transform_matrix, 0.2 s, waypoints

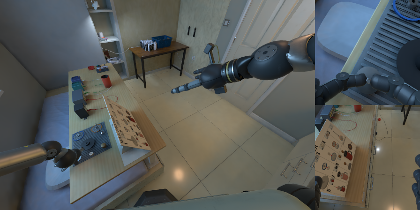R 480 -168 498, 64 44 -63, 57 -82 0, 126, tips 0 -75 145, 23 74 147, 0 74 147, -23 74 147. L 423 488 42, 37 44 -82, 74 -67 -4, 4, tips 0 13 129, 23 -85 143, 0 -8 131, -23 -78 145. Base. Camera 134 -8 738, 70 -7 -71, -10 -99 0
right matrix: 0.515 0.568 0.642 0.480 0.358 -0.823 0.441 -0.168 0.779 0.003 -0.627 0.498; gripper: 0.126; thumb: 0.000 -0.075 0.145; index: 0.023 0.074 0.147; middle: 0.000 0.074 0.147; ring: -0.023 0.074 0.147
left matrix: 0.566 0.739 0.365 0.423 0.591 -0.673 0.445 0.488 0.574 -0.036 -0.818 0.042; gripper: 0.004; thumb: 0.000 0.013 0.129; index: 0.023 -0.085 0.143; middle: 0.000 -0.008 0.131; ring: -0.023 -0.078 0.145
base: 0.000 0.000 0.000

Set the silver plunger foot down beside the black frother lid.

right matrix: 0.514 0.568 0.643 0.480 0.358 -0.823 0.441 -0.168 0.780 0.003 -0.626 0.499
left matrix: 0.514 0.793 0.327 0.444 0.681 -0.609 0.407 0.496 0.522 0.013 -0.853 0.062; gripper: 0.026; thumb: 0.000 0.024 0.129; index: 0.023 -0.095 0.135; middle: 0.000 -0.022 0.131; ring: -0.023 -0.095 0.135
base: 0.000 0.001 -0.001
